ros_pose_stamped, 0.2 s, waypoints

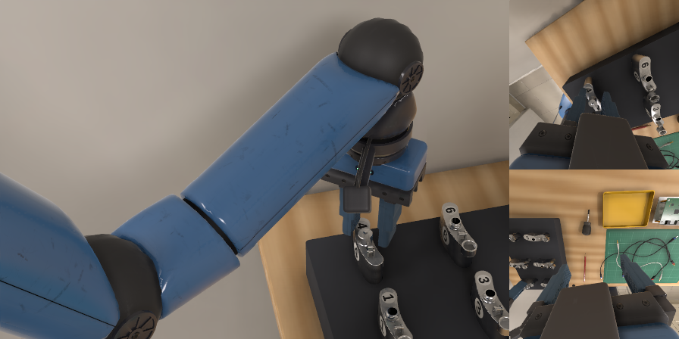R 651 57 240, 0 0 -100, 0 -100 0, 94. L 526 384 106, 0 0 -100, 67 -74 0, 30. Camera 235 -134 784, 22 68 -71, 93 -36 -6
right_pose: {position: {x: 0.6512, y: 0.0574, z: 0.2400}, orientation: {x: 1.000, y: 0.000, z: 0.000, w: 0.000}}
right_gripper: {position: 0.0940}
left_pose: {position: {x: 0.5262, y: 0.3844, z: 0.1060}, orientation: {x: 0.934, y: 0.358, z: 0.000, w: 0.000}}
left_gripper: {position: 0.0302}

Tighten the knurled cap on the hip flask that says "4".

right_pose: {position: {x: 0.6510, y: 0.0574, z: 0.2402}, orientation: {x: 1.000, y: 0.000, z: 0.000, w: 0.000}}
left_pose: {position: {x: 0.5259, y: 0.3837, z: 0.1106}, orientation: {x: 0.934, y: 0.358, z: 0.000, w: 0.000}}
